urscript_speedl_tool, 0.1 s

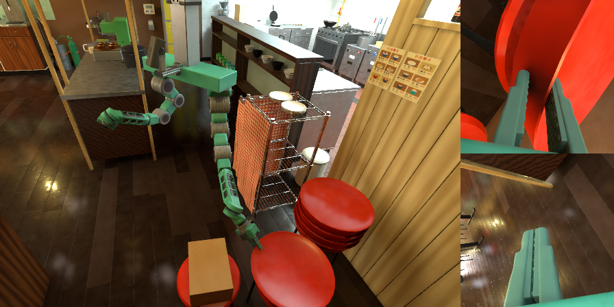R -804 833 1363, -53 65 55, 78 62 2, 0. L 206 1055 632, 59 68 -43, 55 -73 -40, 19. Base. Camera 1605, 3 60 80, 100 -6 0

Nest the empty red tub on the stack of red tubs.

speedl(in_tool([-0.038, 0.040, -0.006, -0.09, -0.16, -0.31]), a=5) # right
rq_move(255) # right
speedl(in_tool([0.002, 0.049, -0.046, 0.00, 0.00, 0.00]), a=5) # left
rq_move(254) # left
set_base([0.000, 0.000, 0.00])
